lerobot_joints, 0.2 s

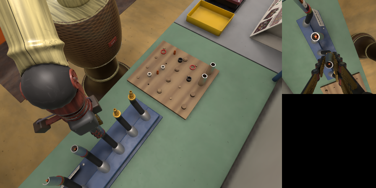R joints 40 21 29 81 0 48 -105, 506 -397 183, 0 0 -100, -91 42 0, 24. Torso joints 266. Camera 719 -423 711, -29 33 -90, 82 58 -5
{"j1.pos": 40.0, "j2.pos": 20.6, "j3.pos": 29.5, "j4.pos": 81.3, "j5.pos": 0.2, "j6.pos": 48.5, "j7.pos": -105.4, "grip.pos": 18, "t1.pos": 265.8}

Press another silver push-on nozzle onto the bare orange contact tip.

{"j1.pos": 40.0, "j2.pos": 20.7, "j3.pos": 29.4, "j4.pos": 81.1, "j5.pos": 0.2, "j6.pos": 48.6, "j7.pos": -105.3, "grip.pos": 26, "t1.pos": 265.9}
